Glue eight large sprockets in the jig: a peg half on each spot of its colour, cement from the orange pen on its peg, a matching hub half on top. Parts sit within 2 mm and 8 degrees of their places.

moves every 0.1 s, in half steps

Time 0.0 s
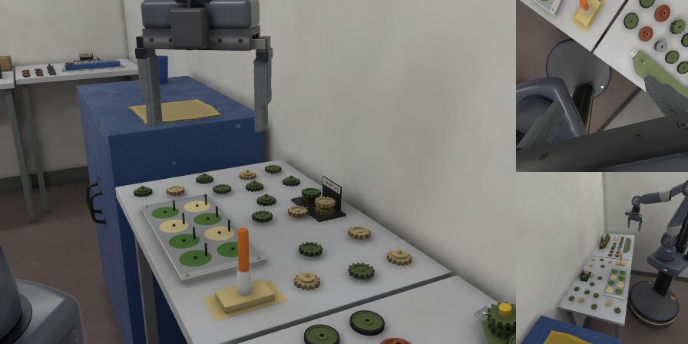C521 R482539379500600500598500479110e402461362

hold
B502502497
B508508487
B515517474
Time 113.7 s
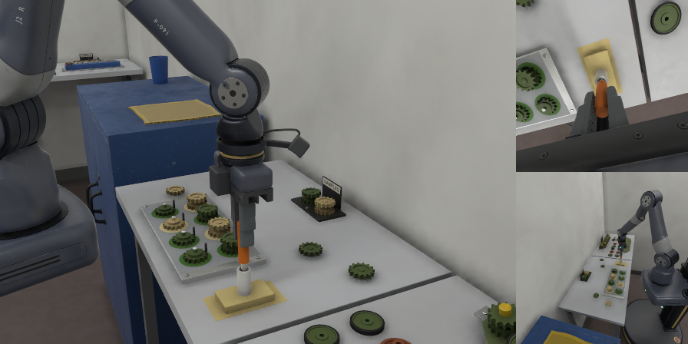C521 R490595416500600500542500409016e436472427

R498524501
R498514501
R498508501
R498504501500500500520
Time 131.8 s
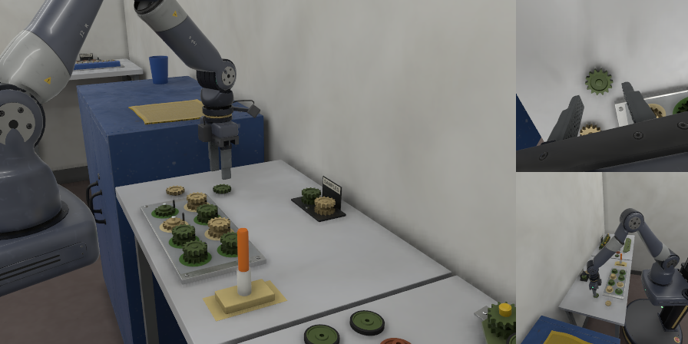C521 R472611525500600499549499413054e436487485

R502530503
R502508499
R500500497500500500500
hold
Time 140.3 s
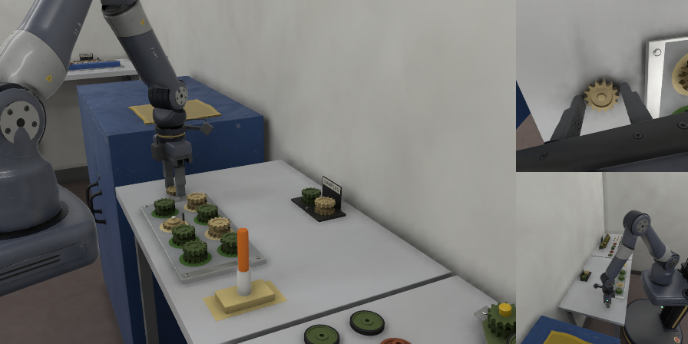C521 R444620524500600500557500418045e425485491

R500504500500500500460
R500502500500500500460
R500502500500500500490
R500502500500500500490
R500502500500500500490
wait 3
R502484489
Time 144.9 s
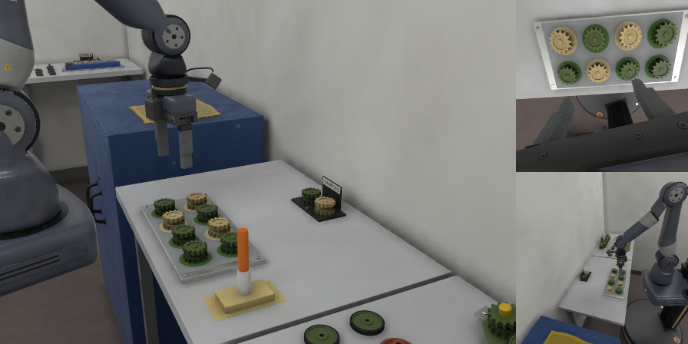C521 R455582475500600500562500421080e407462445

hold
hold
hold
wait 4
R500498497
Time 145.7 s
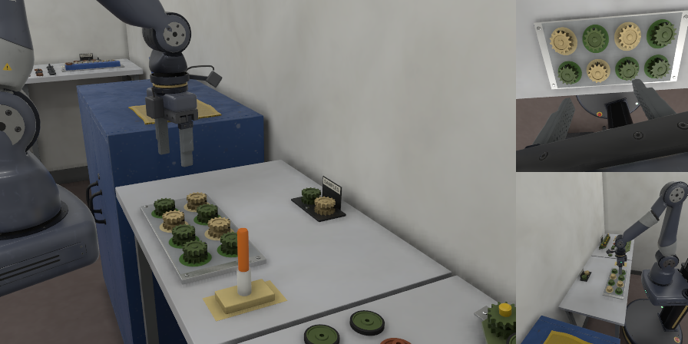C521 R455582475500600500562500421080e407462445

hold
hold
R500500500
hold
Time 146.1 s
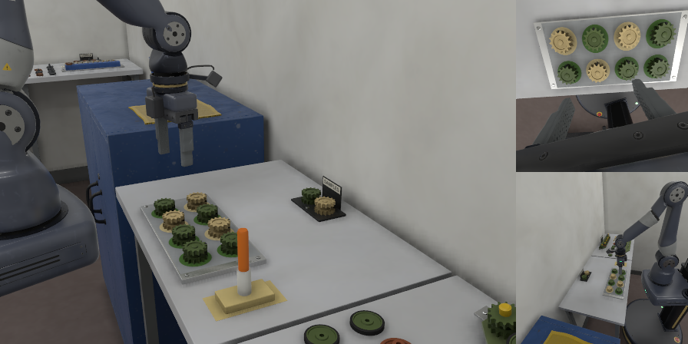C521 R455582475500600500562500421080e406462445

hold
hold
hold
hold
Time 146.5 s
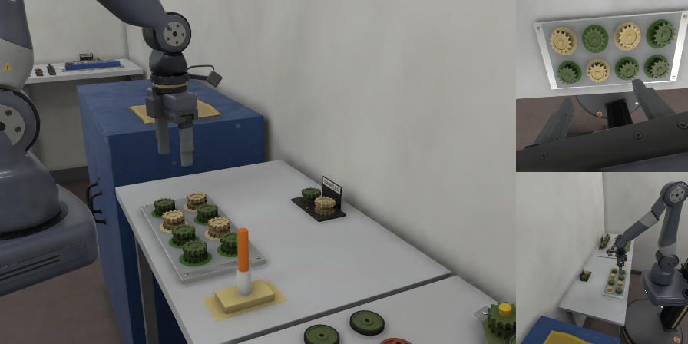C521 R455582475500600500562500421080e406462445

hold
hold
hold
hold
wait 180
done
